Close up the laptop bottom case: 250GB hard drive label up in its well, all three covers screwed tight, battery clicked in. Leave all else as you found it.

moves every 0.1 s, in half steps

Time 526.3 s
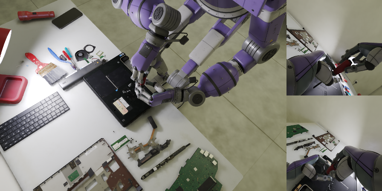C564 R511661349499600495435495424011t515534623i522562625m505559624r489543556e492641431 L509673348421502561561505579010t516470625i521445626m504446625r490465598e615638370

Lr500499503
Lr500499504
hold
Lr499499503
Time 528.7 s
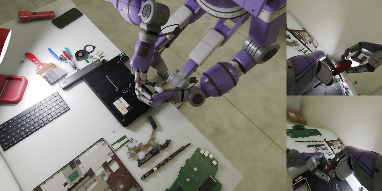C564 R511660349499600495464494407011t518534623i525562625m506557623r489543556e482638435 L509673348421502561561505579010t516470625i521445626m504445625r490463599e616638370

R500500500 Lr503508499
Lr502506499
Lr500503501
Lr498498501
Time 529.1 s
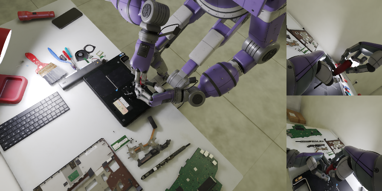C564 R511660349499600495464495407011t518534623i525562625m506557623r489543556e482638435 L509673348421502561561505579010t516470625i521445626m504445625r493470599e615638370

Rt502526489m500496498 Lr497492501
R500502500t501513496i497489497m500498500
R500506500t501500500i500499500m500499500 Lr498492501
R500506500502498498500t501499500i500501500m500501500 Lr499493502
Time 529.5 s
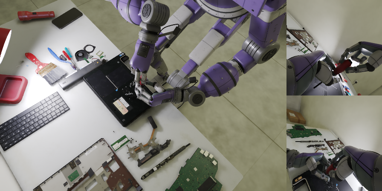C564 R511660349499600494464494407012t517533624i525563626m506558624r489543556e482638436 L509673348421502561561505579010t516470625i521445626m504445625r489464598e615638370

Rt500499500i500501500m500502500 Lr500496503
R500504500500498500500t500499500i500502500m500503500 Lr501500504
Rt500498500i500502500m500503500 Lr501506501
R502500500500474502500t499491500i500508500m500511501r500499504 Lr502508499
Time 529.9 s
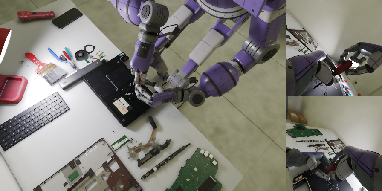C564 R511661349499600495465495406018t517530624i525565626m506561624r489543556e482638436 L509673348421502561561505579010t516470625i521445626m504445625r489463601e615638370

R500494500502430502500t499486500i499509500m500514501r501498506 Lr502508499
R496490502502396504500t498489500m500511501r501497507e395428506 Lr503505498
R496488502502382504500t499495501i499503500r500499505e388410491 Lr500499499
R496490502502382502500t499500501r500500504 Lr499496500
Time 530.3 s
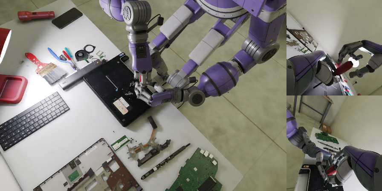C564 R511660349498600496519496402040t516518624i524574626m506574625r490540562e464625436 L509673348421502561561505579010t516470625i521445626m504445625r492471599e615638370

R496494500500382502500 Lr499495501
R496496498500386502500t500501500r500500502
R496496496502382502500 Lr500499500
R498498498502380502500
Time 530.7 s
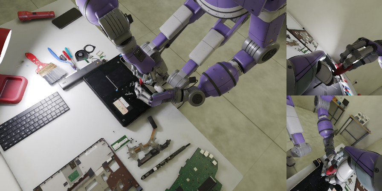C564 R510659349499600496591500459040t515519625i524574626m506574625r490540566e454610423 L509673348421502561561505579010t516470625i521445626m504445625r491466599e615638370

R500498498502380502500
R502498498502378502500
R502498498502380504500
R502498498502378504500
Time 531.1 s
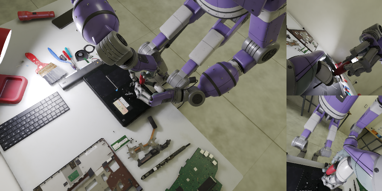C564 R510659349500600496590502544040t515519625i524574626m506574625r490540566e460605402 L509673348421502561561505579010t516470625i521445626m504445625r491466599e615638370

R500498498501378506500
R500498498501378506500e555464415
R500498498501378506500
R502498500501396506500
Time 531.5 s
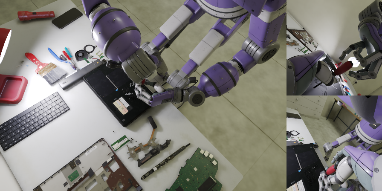C564 R510659348501600496523504597040t515519625i524574626m506574625r490540566e471599385 L509673348421502561561505579010t516470625i521445626m504445625r491466599e615638370

R502498500502436504500
R500498500502470504500
hold
R500500500
